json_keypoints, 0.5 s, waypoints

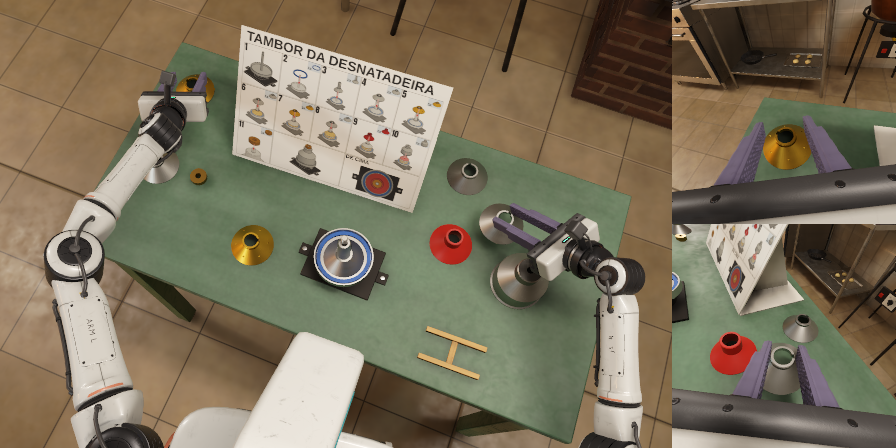R 621 -286 94, 52 62 -59, 77 -64 1, 36. L 806 440 74, 82 17 -54, 21 -98 0, 56. Camera 118 -45 1210, 35 7 -93, 22 -98 0
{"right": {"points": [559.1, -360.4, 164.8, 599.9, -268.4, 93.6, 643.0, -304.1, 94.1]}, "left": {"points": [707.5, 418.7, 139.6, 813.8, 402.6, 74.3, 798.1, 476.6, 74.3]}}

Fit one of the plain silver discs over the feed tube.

{"right": {"points": [471.4, -181.7, 256.1, 536.7, -108.9, 186.0, 550.2, -123.7, 186.0]}, "left": {"points": [707.5, 418.8, 139.4, 813.9, 402.8, 74.1, 798.2, 476.7, 74.2]}}
